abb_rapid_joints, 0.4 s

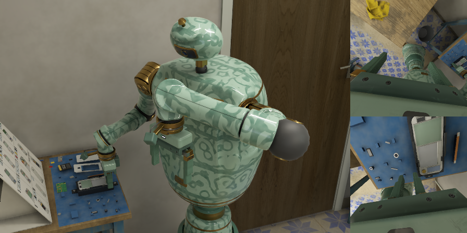R joints -26 35 4 135 75 -123 91, 221 -330 56, -1 0 -100, -44 -90 0, 24. L joints 126 47 -91 118 -104 121 -148, 367 184 436, 0 0 -100, 0 -100 0, 110. Torso joints 356. Base. Camera 1017 880 1074, -62 -64 -45, -72 69 -1
T_ROB_R: MoveAbsJ [-25.7,35.3,4.1,135.5,75.1,-123.1,90.7], vmax, fine, tool0;
T_ROB_R: g_MoveTo 24.0;
T_ROB_L: MoveAbsJ [125.5,46.7,-91.1,118.5,-103.7,121.2,-147.9], vmax, fine, tool0;
T_ROB_L: g_MoveTo 110.0;
Set_torso [356.1];
Set_base [0.0,0.0,0.0];

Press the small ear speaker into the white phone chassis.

T_ROB_R: MoveAbsJ [-9.6,29.2,-14.3,132.7,76.2,-137.1,109.2], vmax, fine, tool0;
T_ROB_L: MoveAbsJ [125.4,46.7,-91.2,118.5,-103.8,121.0,-147.9], vmax, fine, tool0;
Set_base [0.2,0.0,0.0];
